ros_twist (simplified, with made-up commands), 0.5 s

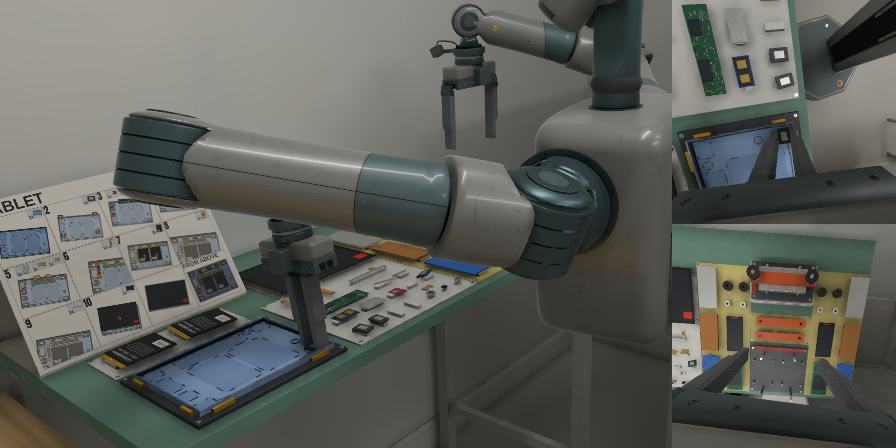R 513 -511 201, 0 0 -100, -25 -97 0, 128. L 460 187 19, -15 3 -99, -97 17 16, 21. Base. Camera -238 1055 548, 57 -77 -29, -82 -57 -8

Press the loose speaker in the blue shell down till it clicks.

right_twist: {linear: {x: 0.000, y: 0.000, z: 0.000}, angular: {x: 0.00, y: 0.00, z: 0.00}}
right_gripper: {position: 0.128}
left_twist: {linear: {x: -0.001, y: 0.000, z: 0.002}, angular: {x: -0.01, y: -0.05, z: 0.00}}
left_gripper: {position: 0.036}
cmd_vel: {linear: {x: 0.000, y: 0.000}, angular: {z: 0.000}}
